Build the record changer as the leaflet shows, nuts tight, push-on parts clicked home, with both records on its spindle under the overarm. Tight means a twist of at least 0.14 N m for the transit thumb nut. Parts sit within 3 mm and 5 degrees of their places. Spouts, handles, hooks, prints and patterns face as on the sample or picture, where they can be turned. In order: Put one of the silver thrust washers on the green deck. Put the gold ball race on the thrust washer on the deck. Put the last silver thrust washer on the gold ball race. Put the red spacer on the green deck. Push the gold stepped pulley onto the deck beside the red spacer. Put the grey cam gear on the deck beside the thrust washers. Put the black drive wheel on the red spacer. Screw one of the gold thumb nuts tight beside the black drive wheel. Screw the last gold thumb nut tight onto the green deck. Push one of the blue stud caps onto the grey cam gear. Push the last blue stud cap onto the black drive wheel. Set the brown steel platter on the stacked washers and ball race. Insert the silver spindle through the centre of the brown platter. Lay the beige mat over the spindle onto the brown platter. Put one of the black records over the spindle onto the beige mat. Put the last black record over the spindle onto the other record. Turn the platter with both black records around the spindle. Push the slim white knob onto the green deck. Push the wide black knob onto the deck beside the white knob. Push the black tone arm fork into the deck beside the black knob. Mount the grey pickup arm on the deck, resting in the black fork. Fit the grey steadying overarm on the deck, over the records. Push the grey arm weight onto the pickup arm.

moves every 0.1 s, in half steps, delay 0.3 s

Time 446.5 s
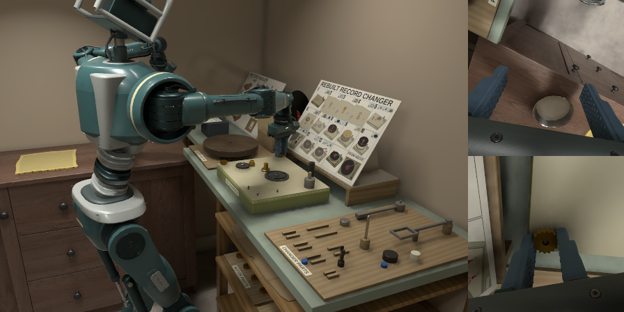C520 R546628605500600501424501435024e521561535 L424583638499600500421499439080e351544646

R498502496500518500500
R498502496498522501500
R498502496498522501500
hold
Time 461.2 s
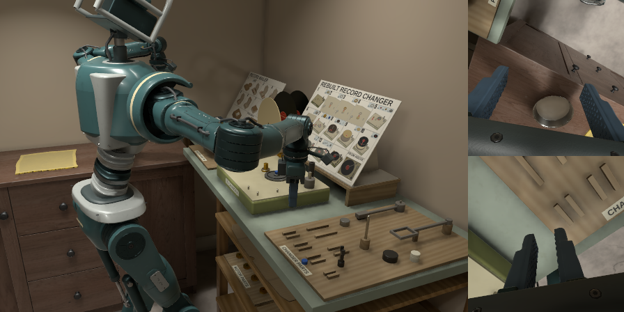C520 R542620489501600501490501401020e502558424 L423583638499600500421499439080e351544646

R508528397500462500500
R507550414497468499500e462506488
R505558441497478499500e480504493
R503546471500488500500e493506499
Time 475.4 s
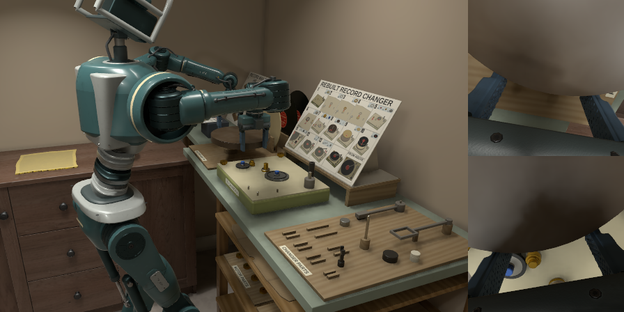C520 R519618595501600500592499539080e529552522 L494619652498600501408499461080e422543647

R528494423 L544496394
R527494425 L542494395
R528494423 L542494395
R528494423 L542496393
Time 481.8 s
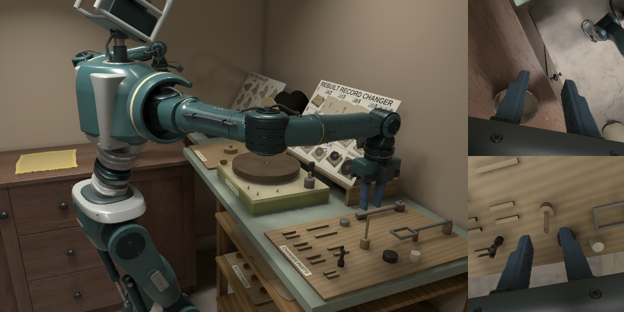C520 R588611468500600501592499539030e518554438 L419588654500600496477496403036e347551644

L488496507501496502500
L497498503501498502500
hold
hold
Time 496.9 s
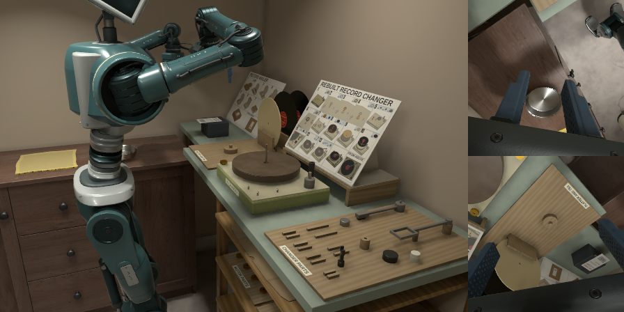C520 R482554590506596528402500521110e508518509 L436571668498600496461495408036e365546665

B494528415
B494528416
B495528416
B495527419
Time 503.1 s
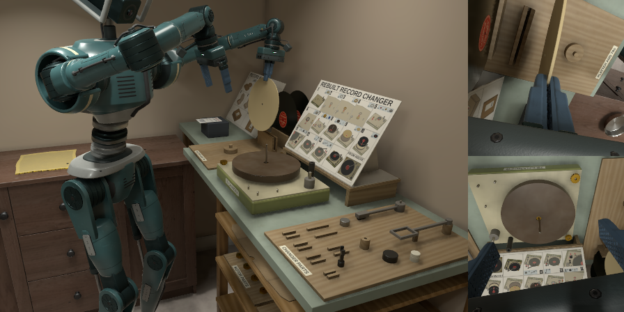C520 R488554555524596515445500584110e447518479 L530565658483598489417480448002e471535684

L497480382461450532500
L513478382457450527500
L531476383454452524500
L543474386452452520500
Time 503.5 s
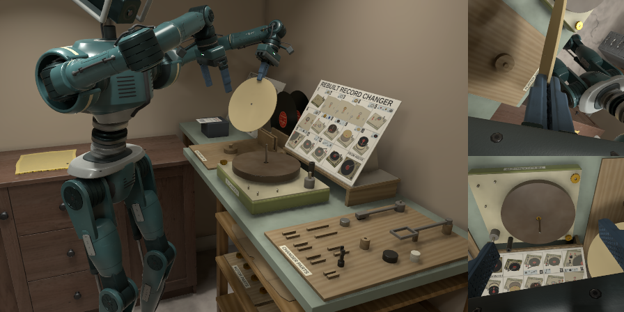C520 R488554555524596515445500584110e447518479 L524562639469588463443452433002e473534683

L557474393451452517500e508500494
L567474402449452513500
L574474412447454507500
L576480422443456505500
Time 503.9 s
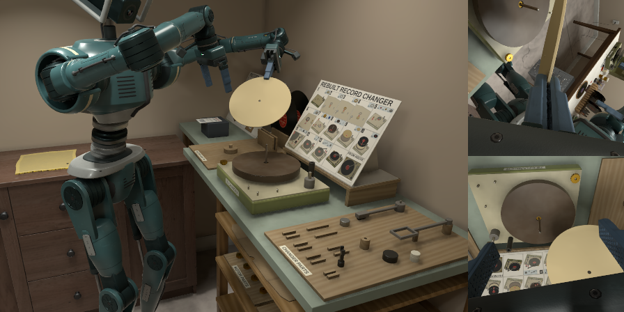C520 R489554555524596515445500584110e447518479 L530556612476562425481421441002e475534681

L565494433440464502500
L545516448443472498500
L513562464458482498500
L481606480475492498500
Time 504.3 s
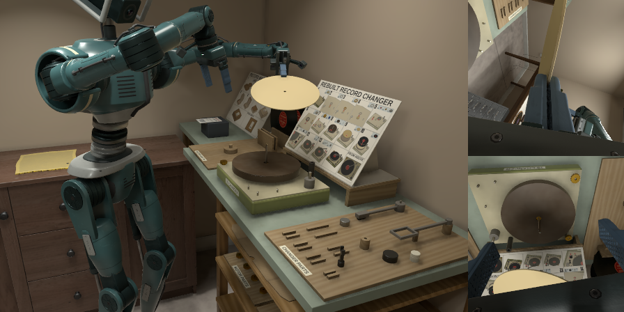C520 R488554555524596515445500584110e447518479 L545552594500527404500404473002e477536680

L456628495488498498500
L446626506e494524507
L436620514e487516510
L430614519
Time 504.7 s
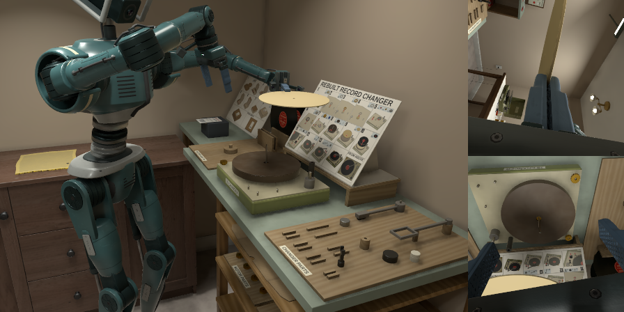C520 R489554555524596515445500584110e447518479 L545566587510500400500400500002e479542679

L435598521500500500500
L449576517
L470550511
L486532504
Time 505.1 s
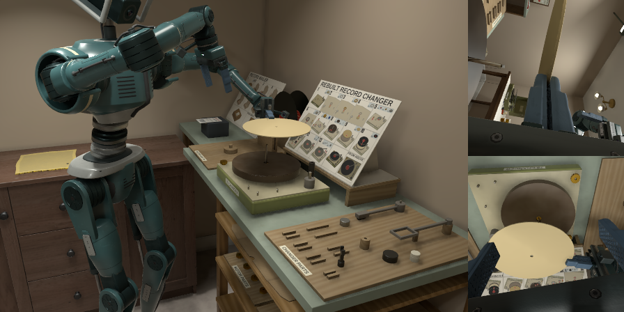C520 R489554555524596515445500584110e447519479 L533588590510500401500400500002e476547680

L498514501
hold
hold
L500500500
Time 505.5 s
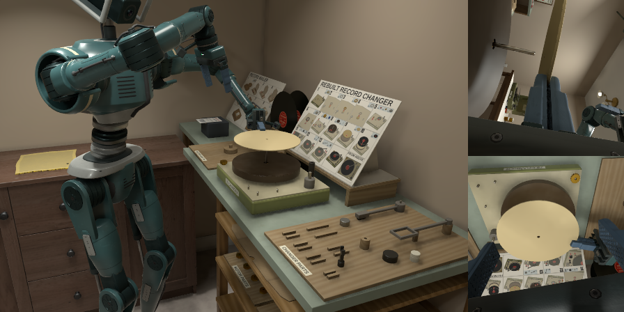C520 R488554555524596515445500584110e447518479 L526600592510500401500400500002e476550681

hold
L498506501
L497510503
L496514506
L496512506
L500510504
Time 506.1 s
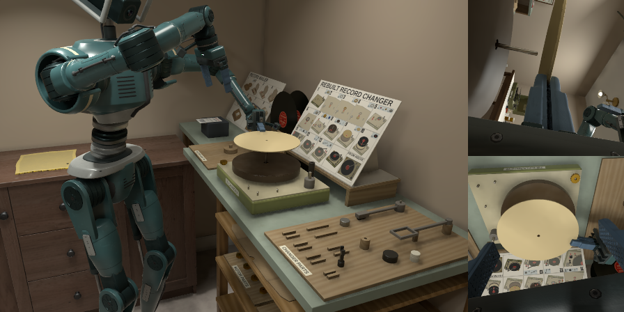C520 R488554555524596515445500584110e447518479 L526601593510500401500400500002e476550680

L503506503
L505506502
L504508500
L502510499
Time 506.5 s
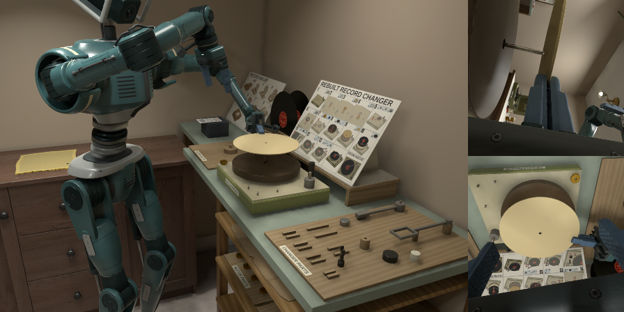C520 R488554555524596515445500584110e447518479 L526603594510500401500400500002e477551680

L500512500
L498508501
hold
L499500498
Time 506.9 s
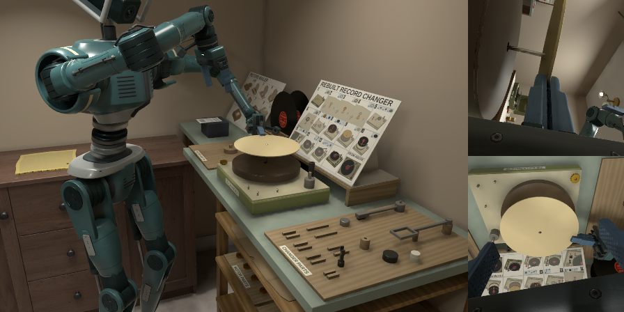C520 R488554555524596515445500584110e447518479 L526605594510500401500400500002e478552679

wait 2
L500500500
L500508500
L501522497503500501500
L502536495505500502500
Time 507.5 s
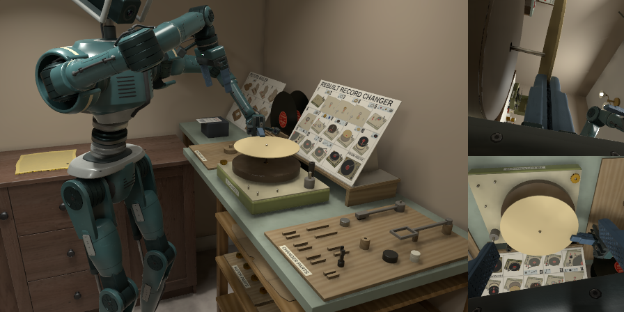C520 R488554555524596515445500584110e447518479 L526606594510500401500400500002e478552678

L503548497509500501500
L501546497509500501500e518508481
L500532500
L500514500503500501510
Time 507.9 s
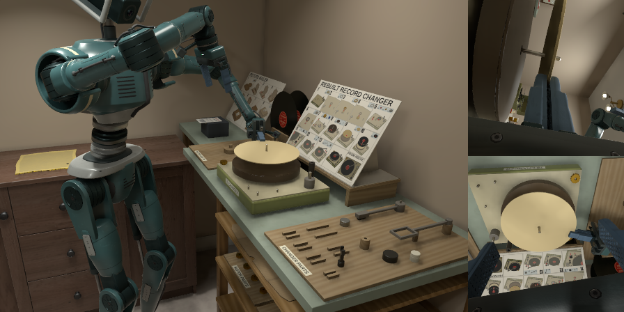C520 R488554555524596515445500584110e447518479 L526612593510502401501400498002e480554677

L500506500503498501508
hold
L500500500500500500500
hold
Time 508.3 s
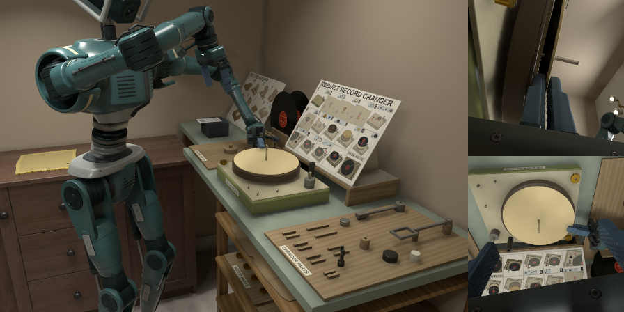C520 R489554555524596515445500584110e447518479 L526618593510506401501400494008e483555674

hold
L499500509
L498500520
L497500529
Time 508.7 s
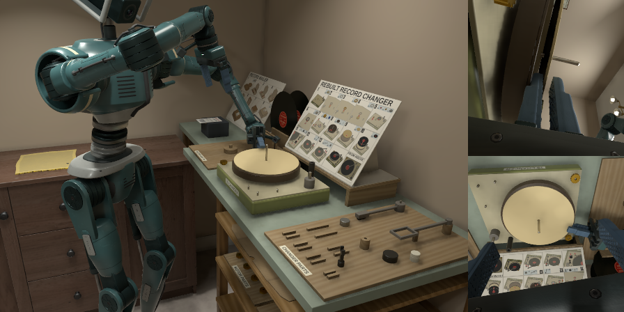C520 R488554555524596515445500584110e447518479 L527618593511507401501400494009e482555674

L498500531
L501490523
L508474514
L526440489
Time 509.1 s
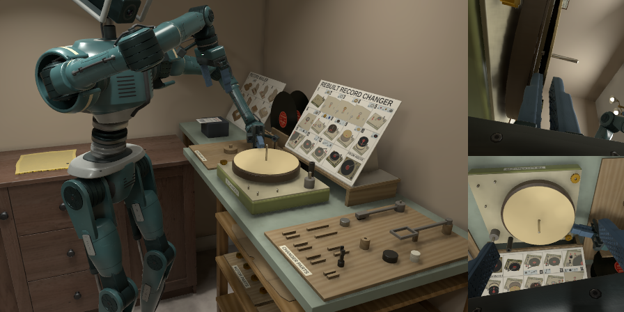C520 R488554555524596515445500584110e447518479 L526617597511507401501400494009e481555675

L539410468500500500526
L546386459
L546382461
L545378468
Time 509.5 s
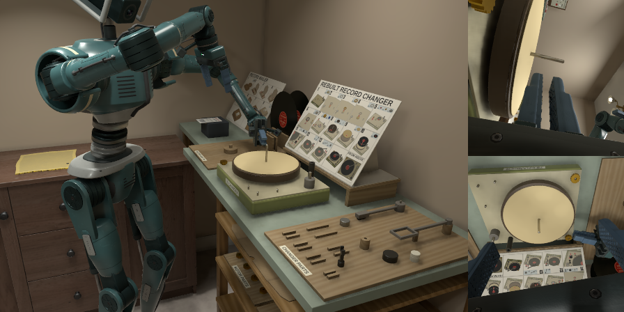C520 R488554555524596515445500584110e447518479 L530609598511507401501400494009e479552678

L543376473
L540374481
L538374486500500500500
L538378501511500500500
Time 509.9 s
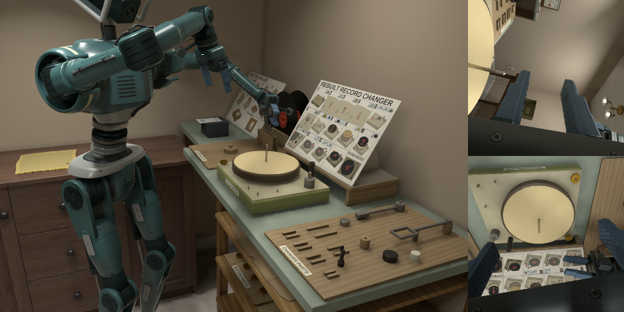C520 R489554555524596515445500584110e447518479 L539584590510507401501400493035e477547680

L537390515525502502500
L525430539543504504500
L510476559556508504500
L488508579562518504500
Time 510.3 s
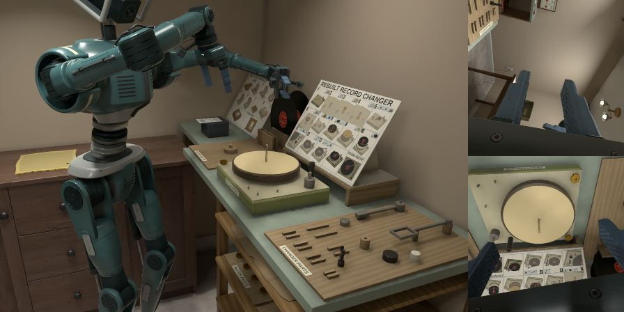C520 R488554555524596515445500584110e447518479 L546562588510510401501400490035e477542680

L468524588559528501500e503466492
L456530595553538497500e502476495
L453528598550546494500e504484494
L457532603548550490500e508486492
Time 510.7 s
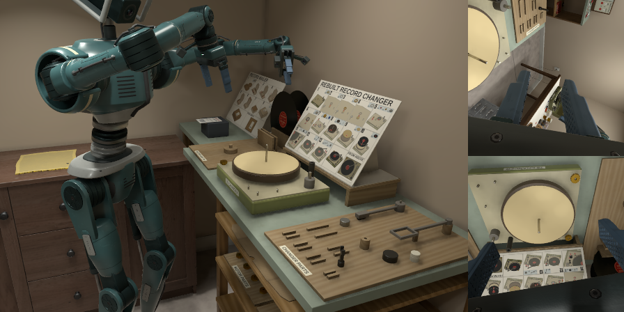C520 R488554555524596515445500584110e447518479 L548554602501549413500413451035e478535678

L467530607545552488500e505484491
L480528611541554485500
L492526614538554482500
L507528614536556478500
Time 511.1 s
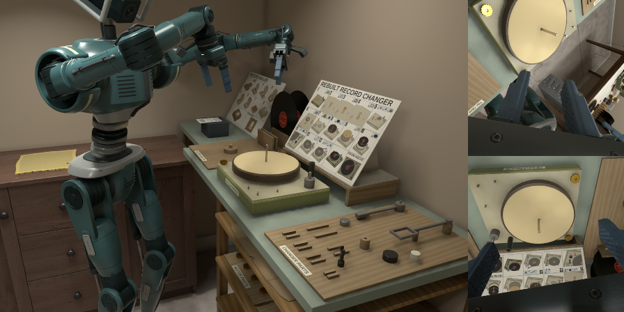C520 R488554555524596515445500584110e448518479 L540558620483574434480432429035e479531678

L521526615534556477500
L536526611530556474500
L549528605527556471500
L562532595524554470500e508492488
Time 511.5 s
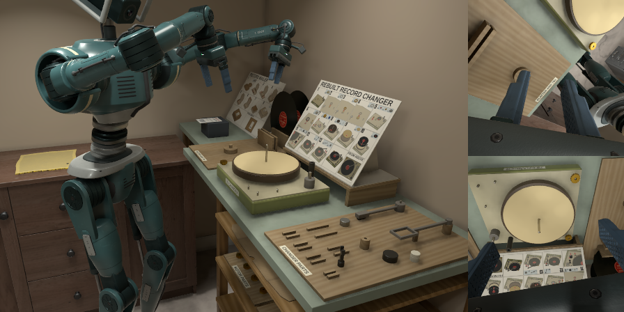C520 R488554555524596515445500584110e447518479 L539564646476592469441461429035e479529676

L566534583521548472500
L551532554513532479500
L527532528506518489500
L510522509
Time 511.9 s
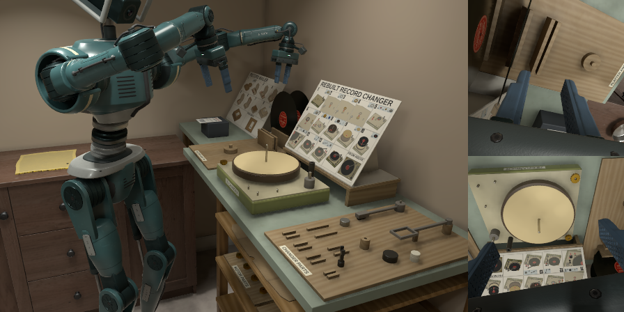C520 R488554555524596515445500584110e447518479 L548568665486599491416483448035e481527674

L503512503
hold
hold
L497500497501502497525
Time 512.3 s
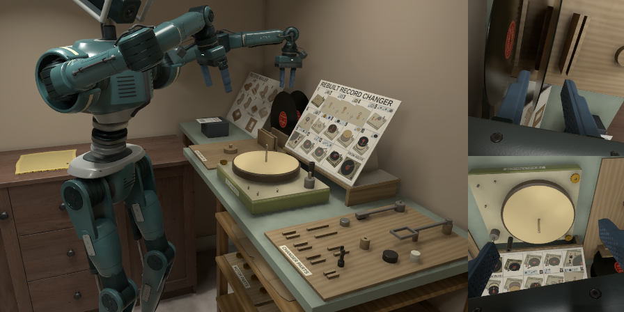C520 R488554555524596515445500584110e447518479 L555574673495600498408495461035e483528673

L491500495502502495500
L487500495502500495500
L489500494502500495500
L494500496
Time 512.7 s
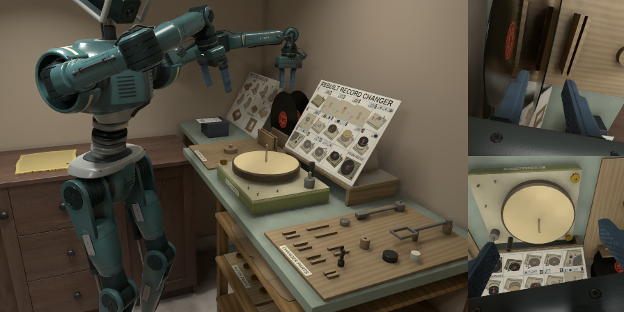C520 R489554555524596515445500584110e447518479 L554574672496600499407496462042e482528674

hold
L500512500
L500524500
L500530500
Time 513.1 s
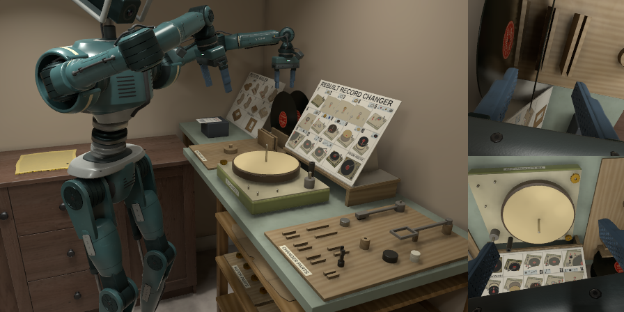C520 R488554555524596515445500584110e447518479 L552574672499600500407499462060e479530677

L500530500
L500528500
L498524501
L500514500
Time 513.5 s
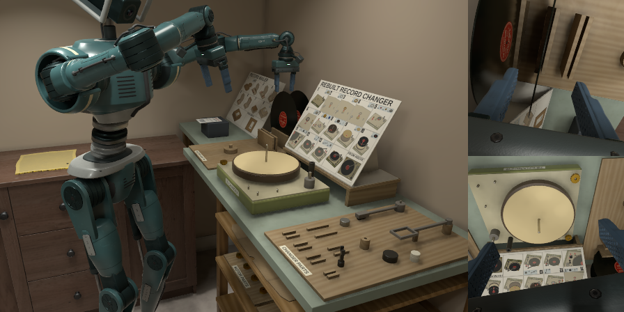C520 R488554555524596515445500584110e447518479 L552578672499600500407499462060e478531678

hold
hold
L500500500500500500460
L500500500500500500460
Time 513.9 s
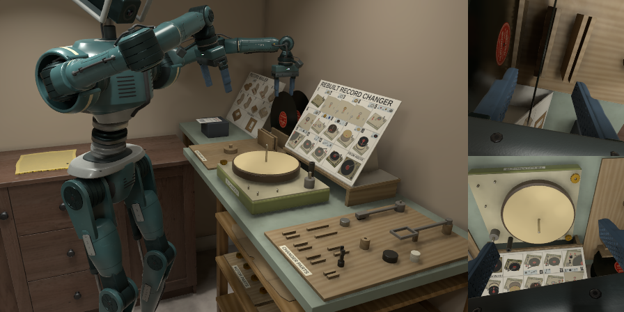C520 R488554555524596515445500584110e447518479 L552583672499600500407499462060e478533678

L500500500500500500460
L500500500500500500460
L500500500500500500463
hold
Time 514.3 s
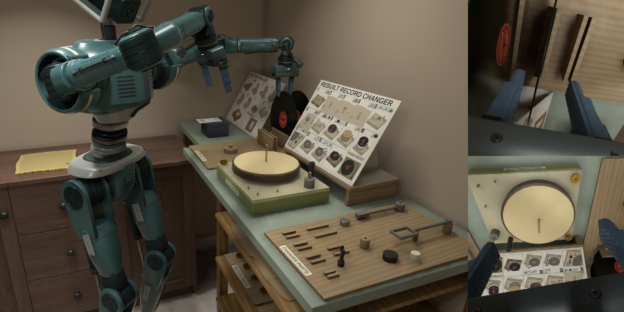C520 R488554555524596515445500584110e447518479 L552583672499600500407499462046e478533678

hold
hold
hold
L500500500
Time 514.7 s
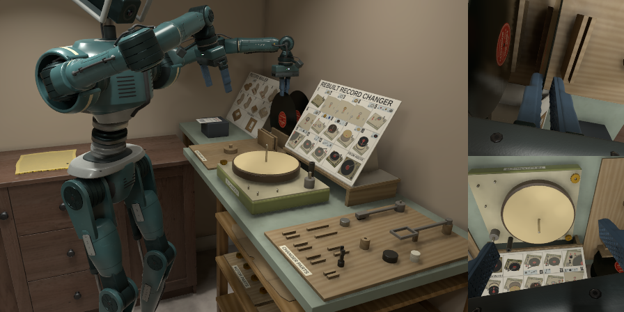C520 R488554555524596515445500584110e447518479 L552583672499600500407499462010e478533678

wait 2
L500478500
L500456500
L502434499
L500426500
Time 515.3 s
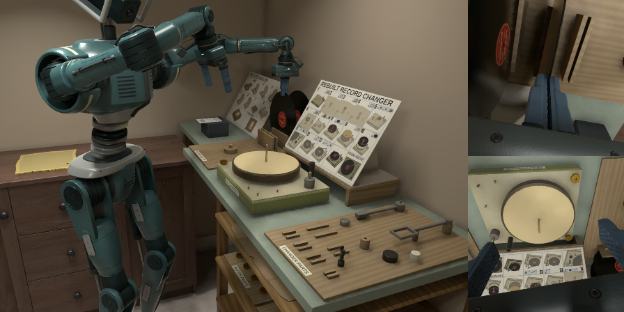C520 R488554555524596515445500584110e447518479 L552583672499600500407499462001e478533678

L497422497500498500500
L488428492497496503500
L458448468491484515500e499480498
L428470437484470529500e486490508
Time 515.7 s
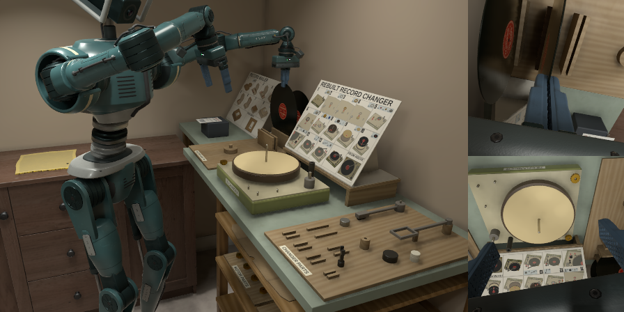C520 R489554555524596515445500584110e447518479 L552571672499600500407499462001e479530677

L416488414479462537500
L420500399472458542500
L437506388467456540500
L453508383464454539500e495518509
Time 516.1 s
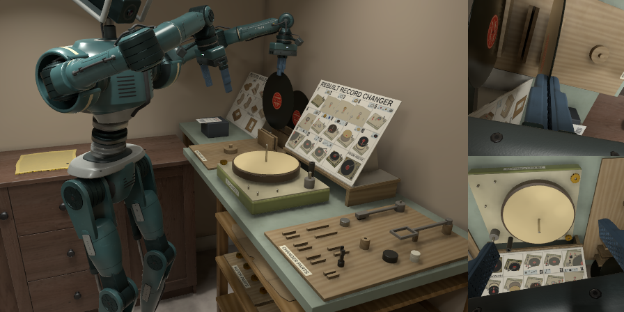C520 R489554555524596515445500584110e447518479 L544560665489599493413487453001e479526676

L469506381461454536500e494512507
L483508379459456532500
L498508379456456530500
L513506383453454527500
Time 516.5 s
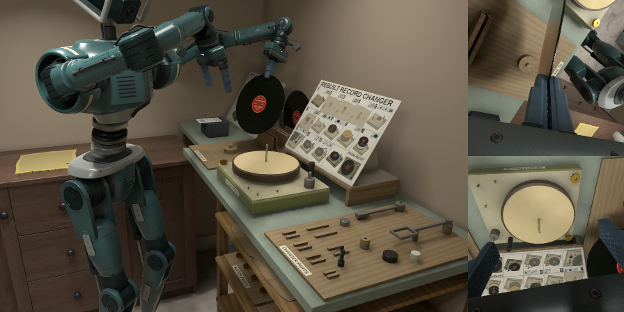C520 R489554555524596515445500584110e447518479 L531561643469589466439454436001e477529678

L529506390450454521500
L539506397449456517500
L546510409447456514500
L551514422446456512500
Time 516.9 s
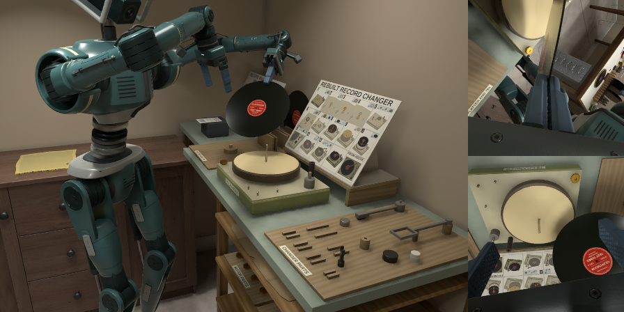C520 R489554555524596515445500584110e447519479 L530562618469566432472425440001e476533680

L550526439444458506500
L541542452447462503500
L508572473457472501500e502526499
L473598488470482500500
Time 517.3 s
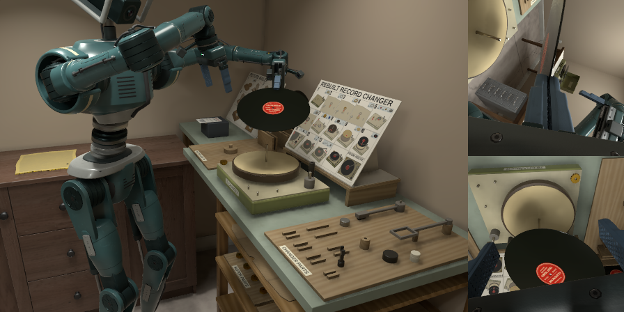C520 R489554555524596515445500584110e447519479 L539564599489534406496406467001e476538680

L444614502482490499500
L431610512
L432592514
L443570513
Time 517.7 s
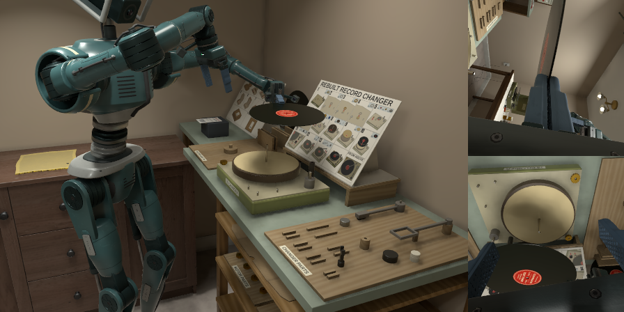C520 R489554555524596515445500584110e447518479 L541577592509503400500400497001e477544680

L465546509
L484530504
L498514501
hold
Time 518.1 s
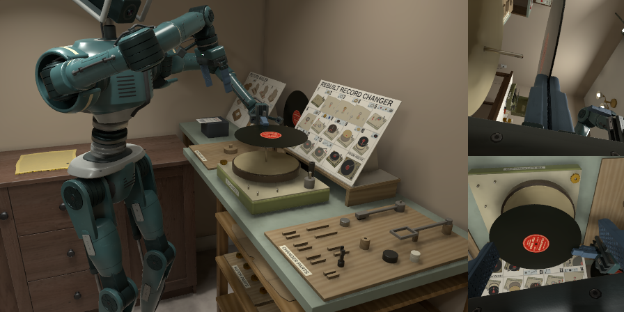C520 R488554555524596515445500584110e447518479 L528597594511500401500400500001e475548682

hold
hold
hold
L499504498496500502500
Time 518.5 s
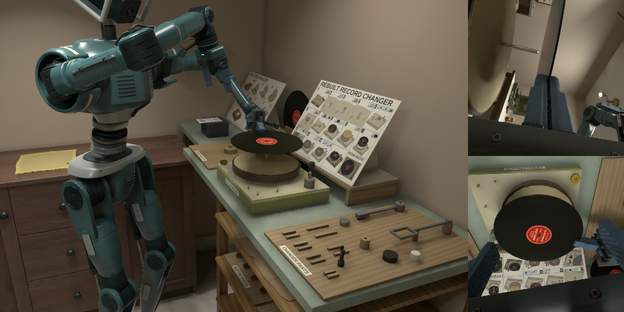C520 R489554555524596515445500584110e448518479 L526601595511500401500400500001e475549681

L497510499
L500510500
L503508503
L505506502
L505506502
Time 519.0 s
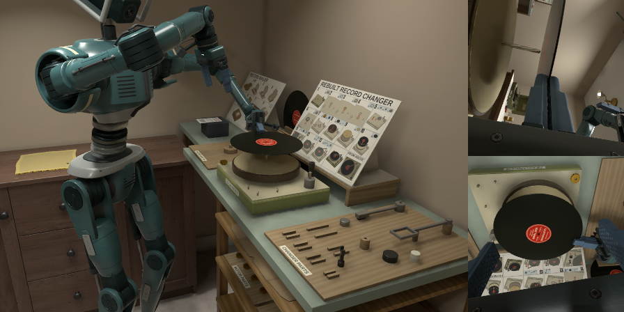C520 R489554555524596515445500584110e447518479 L526602595511500401501400501001e476550681

L503508501
L497510499
L497510499
hold
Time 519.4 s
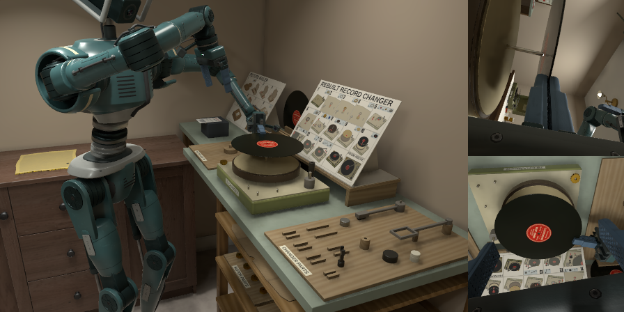C520 R489554555524596515445500584110e447518479 L527604595511500401501400501001e477551680

hold
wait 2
L500512500500500500500
L499528498502500499500
L499540498506500499500
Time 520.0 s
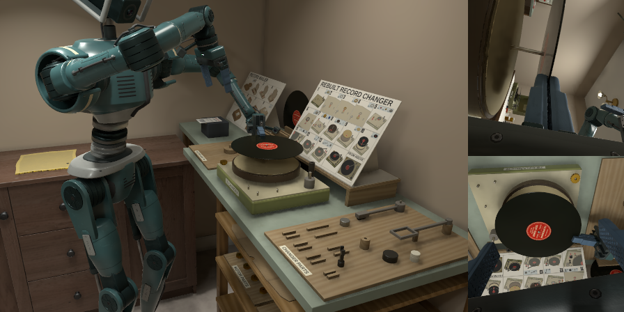C520 R489554555524596515445500584110e447518479 L526606595511500401501400500001e478551679

L499544498507500501500
L500536500504500500500
L500522500503500501510
L500508500502500499509
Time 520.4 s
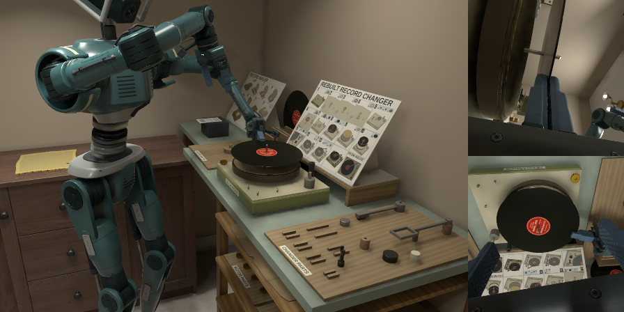C520 R489554555524596515445500584110e447518479 L526611595511502401501400498001e479553677

hold
hold
hold
hold
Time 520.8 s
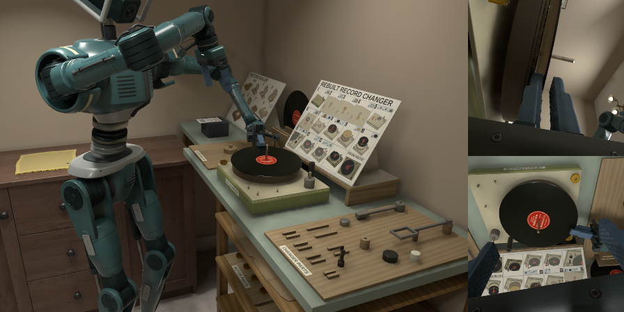C520 R488554555524596515445500584110e447518479 L526616595511506401501400494010e481555676

L498500510
L498500520
L497500529
L501496532500502500540
L514480533509508501540
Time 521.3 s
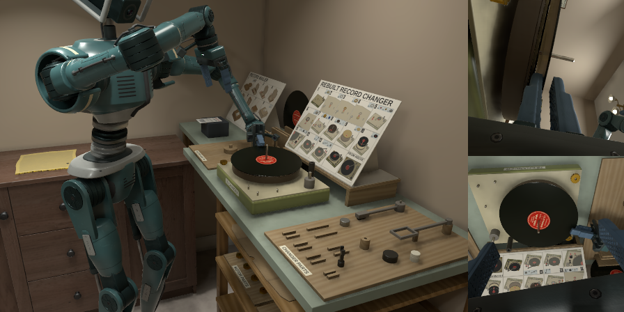C520 R489554555524596515445500584110e447518479 L526616596511506401501400494010e481555676

L531460537522518501540
L536446543535528500540
L532442556545536498540
L524446568551540493537
